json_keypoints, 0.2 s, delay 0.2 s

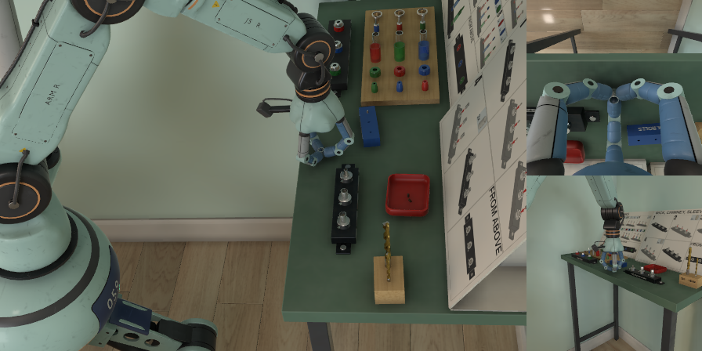R 436 193 4, 0 0 -100, 54 84 0, 6, tips 0 -12 132, 9 6 132, -9 5 132. Camera 552 -797 958, -16 70 -70, 99 8 -15
{"arm": {"points": [435.4, 193.2, 124.1, 428.7, 182.4, 4.1, 442.7, 204.5, 4.2], "thumb": [0.0, -11.7, 132.1], "index": [9.5, 5.9, 132.1], "middle": [-8.9, 5.4, 132.3]}}

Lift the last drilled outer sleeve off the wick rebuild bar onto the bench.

{"arm": {"points": [435.2, 193.1, 120.0, 429.5, 183.6, 0.0, 442.0, 203.4, 0.1], "thumb": [0.0, -12.7, 132.1], "index": [10.5, 5.8, 132.0], "middle": [-10.0, 5.4, 132.2]}}
